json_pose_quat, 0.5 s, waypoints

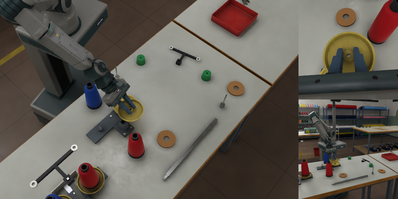R 552 -236 121, 65 -3 -76, -5 -100 0, 20. Base. Camera 911 -770 1264, -23 46 -86, 89 46 0
{"arm": {"position": [0.552, -0.236, 0.121], "rotation": [0.006, 0.937, -0.023, 0.349], "gripper": 0.020}, "base": [0.000, 0.000, 0.000]}

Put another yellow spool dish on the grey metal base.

{"arm": {"position": [0.460, -0.329, 0.096], "rotation": [-0.010, 0.937, 0.018, 0.350], "gripper": 0.000}}
